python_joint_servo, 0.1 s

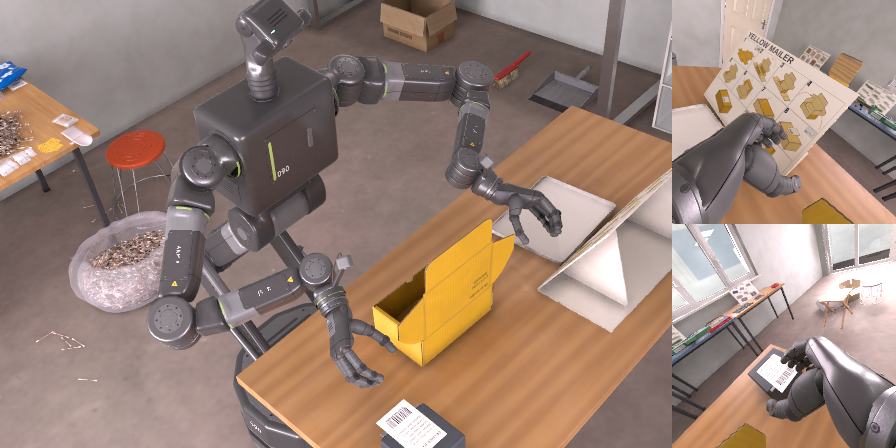R joints 50 48 -60 120 0 -87 148, 559 -232 160, 79 31 -53, 37 -93 0, 60, tips 15 9 124, 21 84 125, 4 85 125, -12 85 122, -28 87 109. L joints 67 56 -79 115 7 -72 155, 585 250 160, 75 -40 -53, -47 -88 0, 60, tips 15 -9 124, 21 -84 125, 4 -84 125, -13 -85 122, -27 -87 109. Torso joints 265. Base. Camera 1272 -872 1381, -58 47 -66, 70 71 -11
right.servo_j([0.873, 0.842, -1.044, 2.096, -0.007, -1.512, 2.575])
right.gripper.move(0.060)
right.move_thumb(0.015, 0.009, 0.124)
right.move_index(0.021, 0.084, 0.125)
right.move_middle(0.004, 0.085, 0.125)
right.move_ring(-0.012, 0.085, 0.122)
right.move_little(-0.028, 0.087, 0.109)
left.servo_j([1.167, 0.982, -1.370, 2.011, 0.128, -1.254, 2.698])
left.gripper.move(0.060)
left.move_thumb(0.015, -0.009, 0.124)
left.move_index(0.021, -0.084, 0.125)
left.move_middle(0.004, -0.084, 0.125)
left.move_ring(-0.013, -0.085, 0.122)
left.move_little(-0.027, -0.087, 0.109)
torso.move(0.265)
base.move(0.000, 0.000, 0.000)

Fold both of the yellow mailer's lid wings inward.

right.servo_j([0.879, 0.827, -1.045, 2.085, -0.009, -1.516, 2.570])
right.move_thumb(0.015, 0.010, 0.124)
right.move_little(-0.028, 0.086, 0.109)
left.servo_j([1.169, 0.967, -1.369, 2.002, 0.129, -1.259, 2.695])
left.move_thumb(0.014, -0.009, 0.124)
left.move_index(0.021, -0.085, 0.125)
